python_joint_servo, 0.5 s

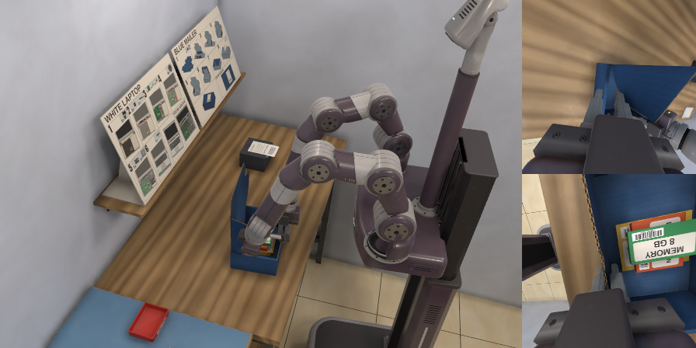R joints -18 27 64 76 45 14 -115, 372 -45 828, 0 18 -98, 100 -1 0, 11. L joints 5 22 50 86 69 27 -70, 466 128 930, 22 -41 -88, -5 -91 41, 25. Torso joints 778. Base. Camera 272 1290 2174, 11 -77 -62, -98 -18 4
right.servo_j([-0.323, 0.478, 1.110, 1.321, 0.784, 0.244, -2.005])
right.gripper.move(0.011)
left.servo_j([0.084, 0.378, 0.872, 1.502, 1.212, 0.474, -1.215])
left.gripper.move(0.025)
torso.move(0.778)
base.move(0.000, 0.000, 0.000)

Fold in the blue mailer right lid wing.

right.servo_j([-0.311, 0.327, 0.918, 1.586, 0.591, 0.311, -1.798])
right.gripper.move(0.028)
left.servo_j([-0.013, 0.238, 0.906, 1.658, 0.909, 0.391, -1.421])
left.gripper.move(0.024)
